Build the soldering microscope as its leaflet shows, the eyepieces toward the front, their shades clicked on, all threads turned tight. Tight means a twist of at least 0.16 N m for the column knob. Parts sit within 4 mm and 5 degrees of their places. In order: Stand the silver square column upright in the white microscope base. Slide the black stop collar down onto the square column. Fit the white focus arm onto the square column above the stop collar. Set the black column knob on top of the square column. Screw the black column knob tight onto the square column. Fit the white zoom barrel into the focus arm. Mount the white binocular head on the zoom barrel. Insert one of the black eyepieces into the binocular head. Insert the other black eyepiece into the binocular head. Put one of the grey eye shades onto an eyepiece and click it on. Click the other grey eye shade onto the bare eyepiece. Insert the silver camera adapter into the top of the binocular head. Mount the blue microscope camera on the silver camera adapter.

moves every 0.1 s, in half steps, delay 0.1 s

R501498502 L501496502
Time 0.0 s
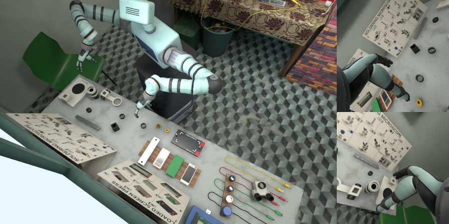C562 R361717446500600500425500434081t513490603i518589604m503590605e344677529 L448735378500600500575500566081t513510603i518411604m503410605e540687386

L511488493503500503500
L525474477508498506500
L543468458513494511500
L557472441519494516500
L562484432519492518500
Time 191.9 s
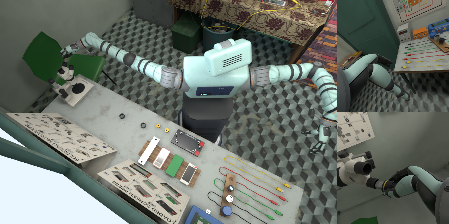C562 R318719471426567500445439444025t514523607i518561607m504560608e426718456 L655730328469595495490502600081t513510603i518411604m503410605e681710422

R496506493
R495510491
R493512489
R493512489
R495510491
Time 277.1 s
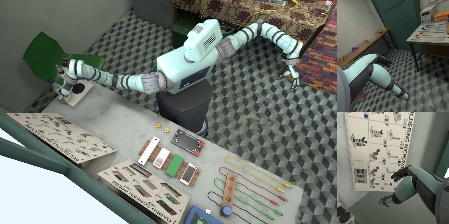C562 R342711390432571520480509402060t513503605i518576605m503576605e399738431 L650730415476595480442502581081t513510603i518411604m503410605e626710510

R563512417503466495500e494498485
R563512419503466495500e493500481
R566514420503466495500e492500479
R566514422503468495500e492500477
R569514424503470495500e490500472
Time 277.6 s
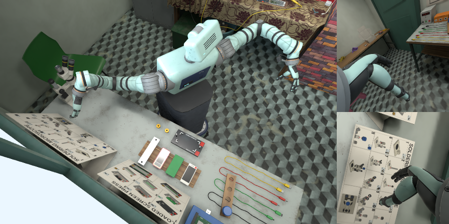C562 R360715367431572502512513402060t513503605i518576605m503576605e397738428 L650730415476595480442502581081t513510603i518411604m503410605e626710510

R571516425500470494500e491502467
R572516427500470494500e491500467
R572516429501472496500e492502461
R573516431501472496500e493504456
R577516432500472494500e493502452
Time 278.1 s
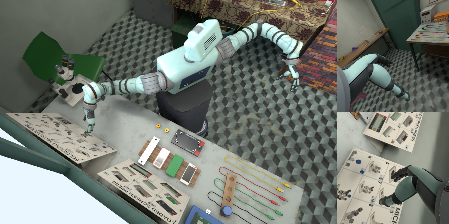C562 R378720348434574487535515408060t513503605i518576605m503576605e395738419 L650730414476595480442502581081t513510603i518411604m503410605e626710510

R578516434501474496500e496504445
R578516436501474496500e498508445
R579516438498474494500e500506446
R581518437498474494500e503508441
R581518439501476496500e506508436
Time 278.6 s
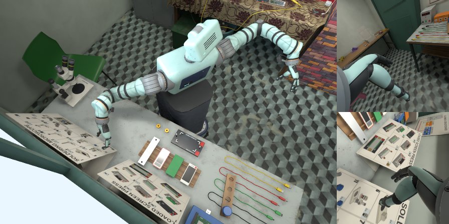C562 R402725327443577471559514421060t513503605i518576605m503576605e393738405 L650730414476595480442502581081t513510603i518411604m503410605e626710510

R582516441499476496500
R577516446498478494500
R548510469499486496500
R516500491
hold
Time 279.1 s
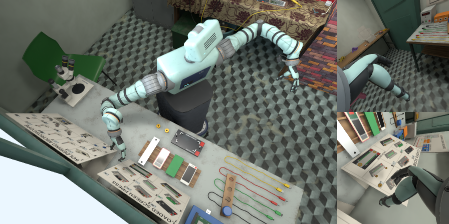C562 R420730314451578462572513432060t513503605i518576605m503576605e395739390 L650730414476595480442502581081t513510603i518411604m503410605e626710510

hold
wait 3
R499498502
hold
hold
R536508478499492498500e509506471
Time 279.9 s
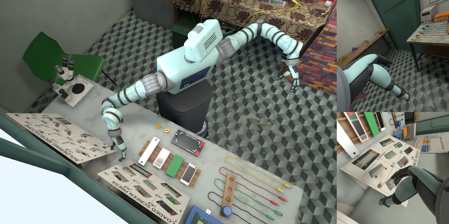C562 R420730314451578462572512432060t513503605i518576605m503576605e395739390 L650730414476595480442502581081t513510603i518411604m503410605e626710510

R573516456499482496500e516506444
R587518446499480496500e520504435
R587516448499480496500e524504436
R587516452497480497500e527504439
R587516454497480497500e532506440
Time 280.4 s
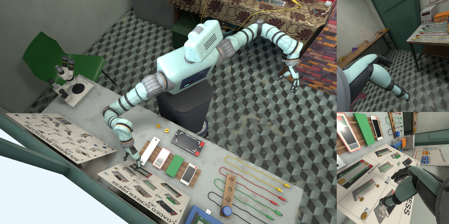C562 R440735301459579455582510444060t513503605i518576605m503576605e399740376 L650730414476595480442502581081t513510603i518411604m503410605e626710510

R589518453499480496500e537506436
R589518453499480496500e540508440
R591518455497480495500e545510443
R592518457497480495500e552514445
R591518459497482497500e558516445
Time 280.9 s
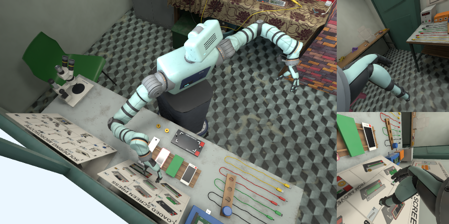C562 R466741287470580448591507459060t513503605i518576605m503576605e409740359 L650730414476595480442502581081t513510603i518411604m503410605e625710510

R593516461497482497500e563518448
R593516461497482495500e568520453
R593518461497482495500e574522458
R595518462497484497500e577522461
R596518464497484497500e579518464
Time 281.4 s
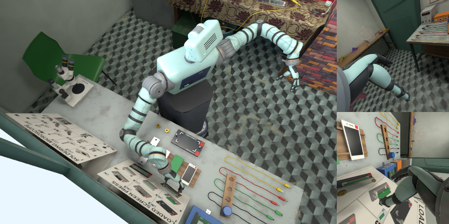C562 R492746275481580443597505474060t513503605i518576605m503576605e426745345 L650730414476595480442502581081t513510603i518411604m503410605e625710510

R595518467497484497500e579514469
R595518467495484497500e580512473
R597518468495486497500e583508478
R598518470497486497500
R596520470497486497500
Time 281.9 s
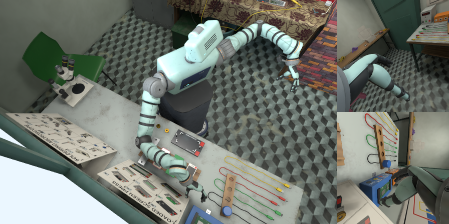C562 R519752265490579439599503488060t513503605i518576605m503576605e449747336 L650730414476595480442502581081t513510603i518411604m503410605e625710510

R596522470497488497500
R594522473495488497500
R593522475495488497500
R583524478497490497500
R574524482497492497500
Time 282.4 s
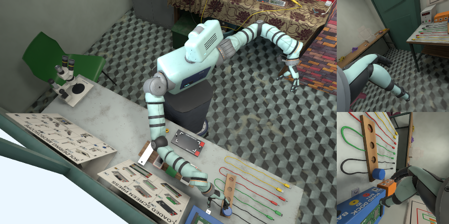C562 R546759256499578437600501499060t513503605i518576605m503576605e471744332 L651730414476595480442502581081t513510603i518411604m503410605e625710510

R558522486498494499500
R543522491498494499500
R528520495
R514516498
R504508501
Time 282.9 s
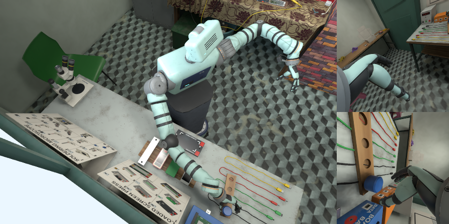C562 R559766253502577436600500504060t513503605i518576605m503576605e486738332 L651730414476595480442502581081t513510603i518411604m503410605e625710510

R499502502
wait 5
R497496503
hold
R497496503
hold
hold
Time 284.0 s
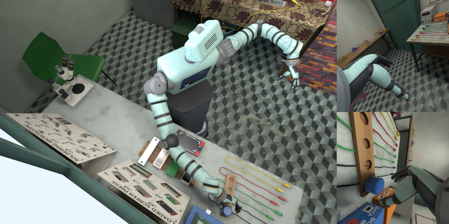C562 R559767253503577436600500504060t513503605i518576605m503576605e486739332 L651730414476595480442502581081t513510603i518411604m503410605e625710510

R496506501
R496518501
R496524501
R496526501
R499526502
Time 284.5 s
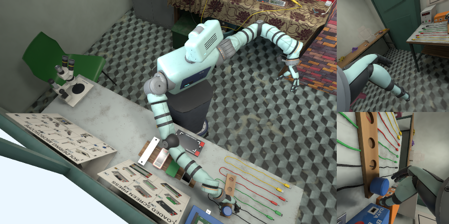C562 R559772253502577436600500504060t513503605i518576605m503576605e487740333 L651730414476595480442502581081t513510603i518411604m503410605e625710510

R499522502
R497514503
R497508503
hold
R496498501
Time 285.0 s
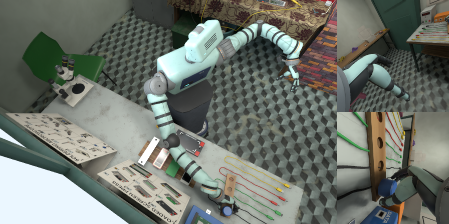C562 R559778253503577436600500504060t513503605i518576605m503576605e487741334 L651730414476595480442502581081t513510603i518411604m503410605e625710510

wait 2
Rt501506500i500494500m500494500
Rt502517500i500485500m500485500
Rt502516500
Ri500491500
Rt501512498i500492499m500493499
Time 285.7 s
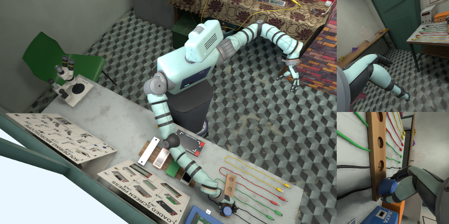C562 R559778253503577436600500504041t514512605i518566606m503566606e487741334 L651730414476595480442502581081t513510603i518411604m503410605e625710510

Rt502518497i500489499m501492499
hold
Rt501517497
Rm500492498
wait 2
R497474503
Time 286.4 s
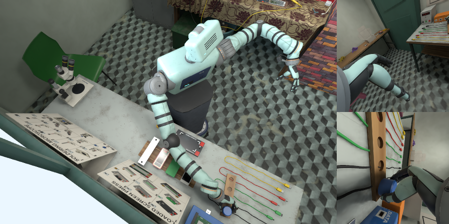C562 R559777253503577436600500504039t515513605i518565606m503565606e487741334 L651730415476595480442502581081t513510603i518411604m503410605e625710510

R497450505
R499430513
R502416524
R505420540499502502500
R507434556
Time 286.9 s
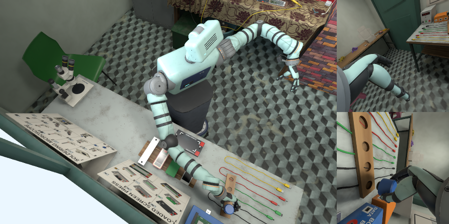C562 R559764255502577436600500504039t516513605i518565606m503564606e484740332 L651730414476595480442502581081t513510603i518411604m503410605e625710510

R506446571501502502500
R505454579503502503500
R500462587503502503500e499524513
R496468592503502503500
R490474596
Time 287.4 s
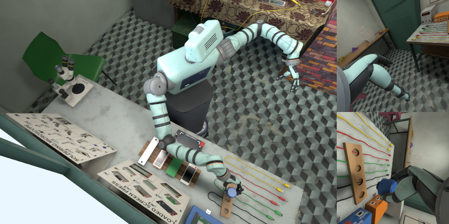C562 R561750275499577436600503501039t516513605i518565606m503564606e481745334 L651730414476595480442502581081t513510603i518411604m503410605e625710510

R486476595506500500500
R478478589508498500500
R472482582508496500500
R473484563506494500500
R476488542504496501500
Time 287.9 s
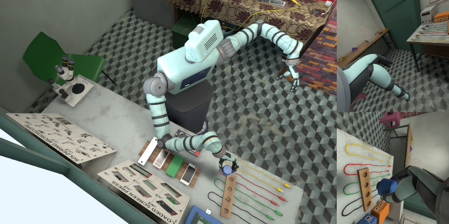C562 R557744300499579439600503502039t516513605i518565606m503564606e478751338 L651730415476595480442502581081t513510603i518411604m503410605e625710510

R485494523504498501500
hold
hold
R498496501
hold
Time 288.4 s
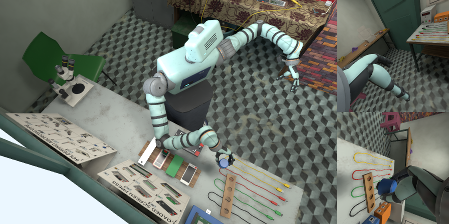C562 R554743306500581441600503505039t516513605i518565606m503564606e476752338 L651730414476595480442502581081t513510603i518411604m503410605e625710510

B499501491
B498502474
B497504458
B496505446
B496505439
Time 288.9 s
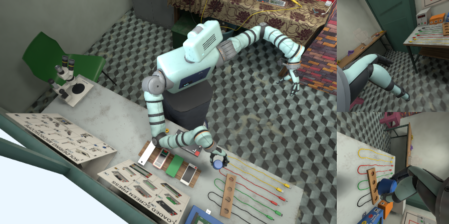C562 R547743304497581441600503499039t516513605i518565606m503564606e469752341 L649730408475595481446502584081t513510603i518411604m503410605e630710502

B496505438
B496505444
B497504456
B498503472
B499501486
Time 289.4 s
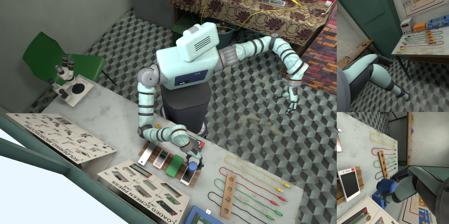C562 R514743302484581443597503476039t516513605i518565606m503564606e448752355 L637730379471595488467502595081t513510603i518411604m503410605e640710478

B500500487
B501500474
B501500458
B500499446
B500499439
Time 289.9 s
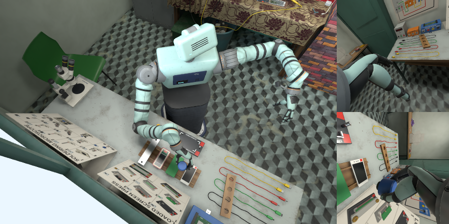C562 R499743302478581445594503467039t516513605i518565606m503564606e439752361 L630730366470595491477502597081t513510603i518411604m503410605e642710464

B501499438
B501500443
B500500455
B500499470
B501500486
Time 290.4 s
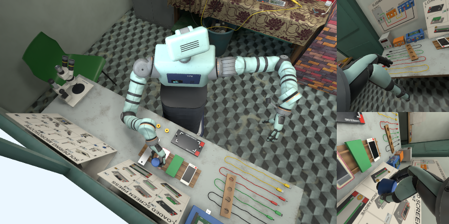C562 R467743307467581451585503447039t516513605i518565606m503564606e421752378 L608730342469595497498502600081t513510603i518411604m503410605e642710435

B501500488
B501499475
B502499459
B502500447
B502499440
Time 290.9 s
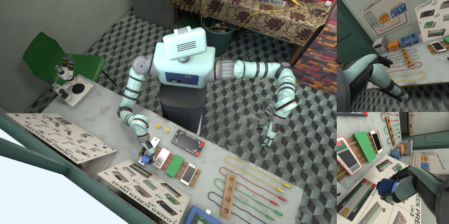C562 R453743312462581455579503439039t516513605i518565606m503564606e414752386 L597730332468595500508502600081t513510603i518411604m503410605e639710421

B503499439
B503499443
B502499453
B501499468
B501500485
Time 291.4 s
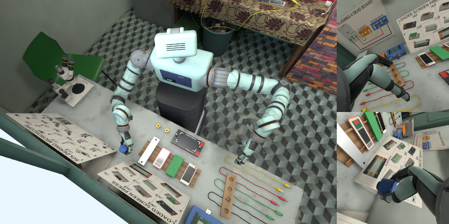C562 R423743325453581464564503424039t516513605i518565606m503564606e401752406 L568730314469595507529502596081t513510603i518411604m503410605e629710393

B500500489
B500500477
B499500461
B499500448
B499500440
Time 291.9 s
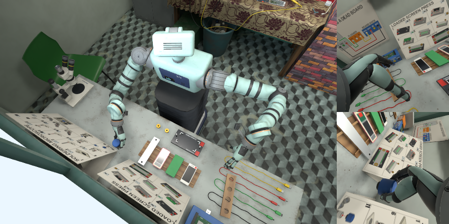C562 R412743334450581469557503418039t516513605i518565606m503564606e398752417 L555730309470595510538502592081t513510603i518411604m503410605e623710381

B499500438
B499500443
B499500454
B500500469
B500500485
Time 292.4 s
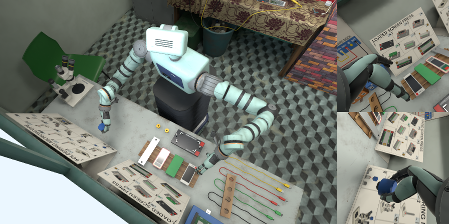C562 R389743357445581480538503408039t516513605i518565606m503564606e393752441 L524730303473595516557502582081t513510603i518411604m503410605e606710358

B500500488
B500500477
B499500461
B499499448
B499499440
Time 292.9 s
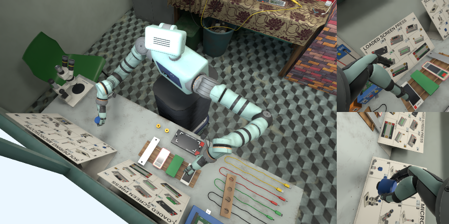C562 R381743369443581486529503404039t516513605i518565606m503564606e393752452 L510730302474595519565502576081t513510603i518411604m503410605e596710350

B499500439
B499500444
B500499454
B500500468
B500500485
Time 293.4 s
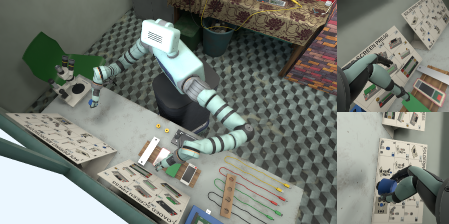C562 R367743398441581498508503400039t516513605i518565606m503564606e396752477 L478730305479595524580502560081t513510603i518411604m503410605e573710333

hold
hold
hold
hold
hold
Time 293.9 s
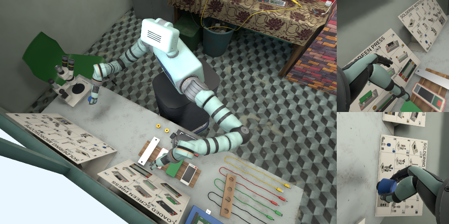C562 R365743402441581500505503400039t516513605i518565606m503564606e397752480 L474730306480595524581502558081t513510603i518411604m503410605e570710332

R490476511
R478454520499502502500
R463444533497504505500
R448442545497506505500
R439442551497506505500
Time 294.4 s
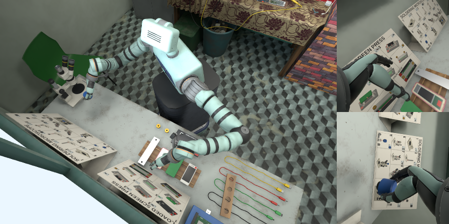C562 R359734407439579500503502400039t516513605i518565606m503564606e394747481 L475730306480595524581502558081t513510603i518411604m503410605e570710332

R436442554495504505500e481472522
R436442556495504505500e485472521
R437444558497504505500e483468521
R437446558499504504500e483466521
R437448558499504504500e484464519
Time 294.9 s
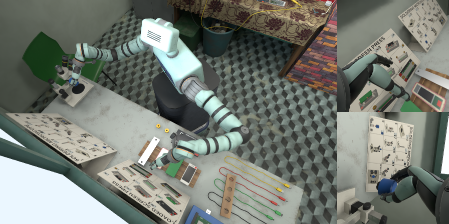C562 R341719422436577500499499400039t516513605i518565606m503564606e388738488 L475730306480595524581502558081t513510603i518411604m503410605e570710332

R437448560e486462516
R437448560499502502500e487462512
R437452560
R437456558499502502500
R442464553
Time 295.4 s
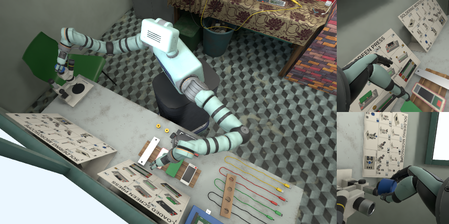C562 R324707437435576500498498400039t516513605i518565606m503564606e384727493 L474730306480595524581502558081t513510603i518411604m503410605e570710332

R448474547
R464498535
R478520520
R490524509
R499518504
